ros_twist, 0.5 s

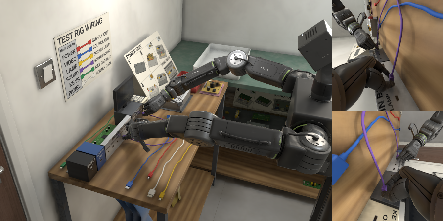R 744 -145 40, 76 0 -65, 1 100 2, 2, tips 12 28 105, 13 49 106, 5 37 53, -9 36 48, -18 35 43. L 747 51 40, 75 -1 -66, 1 100 0, 2, tips 12 -28 104, 14 -48 105, 5 -37 53, -9 -36 47, -19 -35 43. Base. Camera 200 1020 851, 30 -80 -53, -93 -36 1

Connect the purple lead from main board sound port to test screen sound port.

right_twist: {linear: {x: 0.002, y: 0.000, z: 0.000}, angular: {x: -0.01, y: 0.00, z: 0.00}}
right_gripper: {position: 0.000}
right_thumb: {thumb_x: 0.003, thumb_y: 0.023, thumb_z: -0.014}
right_index: {index_x: 0.005, index_y: -0.020, index_z: -0.014}
right_middle: {middle_x: 0.000, middle_y: 0.002, middle_z: -0.002}
right_ring: {ring_x: 0.000, ring_y: 0.000, ring_z: 0.000}
right_little: {little_x: 0.000, little_y: 0.000, little_z: 0.000}
left_twist: {linear: {x: 0.002, y: 0.000, z: 0.000}, angular: {x: 0.00, y: 0.00, z: 0.00}}
left_gripper: {position: 0.000}
left_thumb: {thumb_x: 0.004, thumb_y: -0.018, thumb_z: -0.010}
left_index: {index_x: 0.004, index_y: 0.016, index_z: -0.010}
left_middle: {middle_x: 0.000, middle_y: 0.000, middle_z: 0.000}
left_ring: {ring_x: 0.000, ring_y: 0.000, ring_z: 0.000}
left_little: {little_x: 0.000, little_y: 0.000, little_z: 0.000}
cmd_vel: {linear: {x: 0.000, y: 0.000}, angular: {z: 0.000}}
